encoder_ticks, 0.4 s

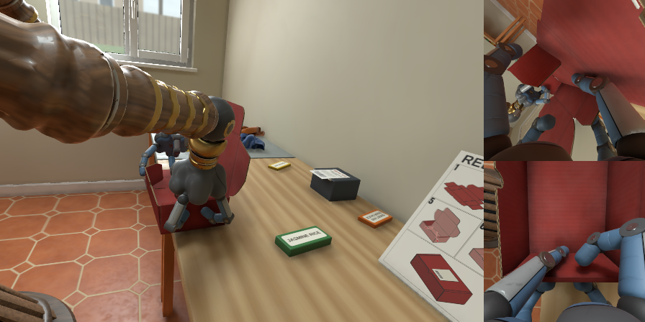R joints 57 64 -108 99 79 -63 83, 612 -161 30, -4 39 -92, 76 -58 -27, 16, tips 0 -1 179, 34 0 132, 0 34 132, -34 0 132. L joints 67 50 -106 89 112 -53 -85, 609 102 47, 3 -87 -50, 0 50 -87, 46, tips 0 32 186, 102 0 179, 0 -34 132, -83 0 179. Torso joints 406. Base. Camera 495 -755 380, 35 88 -31, 94 -34 10
2694,2776,821,3174,2946,1332,2993,16,0,-1,179,34,0,132,0,34,132,-34,0,132,2811,2620,838,3063,3318,1441,1079,46,0,32,186,102,0,179,0,-34,132,-83,0,179,406,0,0,2048

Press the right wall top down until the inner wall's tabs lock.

2684,2784,818,3180,2929,1324,3023,14,0,2,178,35,0,132,0,35,132,-35,0,132,2810,2619,838,3061,3318,1441,1077,53,0,37,188,103,0,178,0,-34,133,-82,0,179,406,0,0,2048
